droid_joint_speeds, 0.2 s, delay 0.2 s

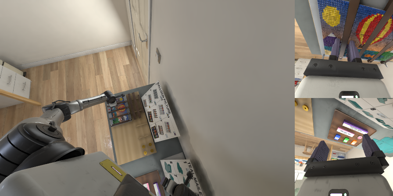R joints -48 -5 0 142 0 -106 1, 74 -210 1077, -20 7 -98, -7 -100 -6, 94. L joints -2 45 -36 74 45 -52 -25, 298 446 863, 0 0 -100, -64 -77 0, 24. Torso joints 672. Base. Camera 207 31 1795, 30 20 -93, 56 -83 0

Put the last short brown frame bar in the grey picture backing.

[0.01, 0.01, 0.02, 0.01, 0.01, -0.01, 0.00, 0.00, -0.08, 0.03, 0.16, 0.44, -0.15, -0.34, 0.70, 0.75, -0.001, 0.000, 0.000, 0.00]
